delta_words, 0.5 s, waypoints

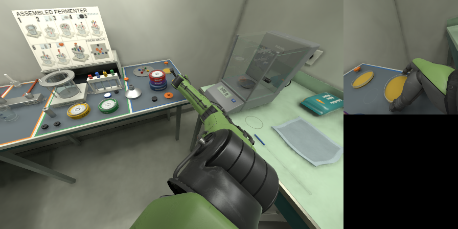R 46 503 765, -40 66 63, 84 -1 54, 56, tips 15 -2 125, 15 95 126, 6 44 66, -10 41 58. Base. Camera 517, 0 75 66, 100 0 0

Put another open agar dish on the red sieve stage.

R left 6 up 94 near 8 cw 6 close 15t501511501i500489501m500501497r500501498 B500500500
